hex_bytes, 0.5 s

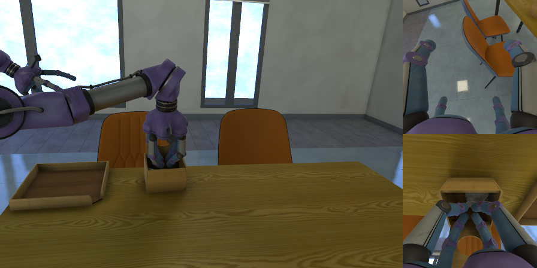R -95 391 875, -4 98 20, -85 -14 51, 18, tips 0 -19 178, 19 0 179, 0 19 179, -19 0 179. L -602 310 1298, 80 58 17, 48 -43 -76, 195, tips 0 110 179, 110 0 179, 0 -110 179, -110 0 179. Camera 469, 2 33 95, 100 -5 0

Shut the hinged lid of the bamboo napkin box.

7E08124C39CB5977FFE88800800800800800800800800800800800800800800801800800800000800800800800800800800800800800800800
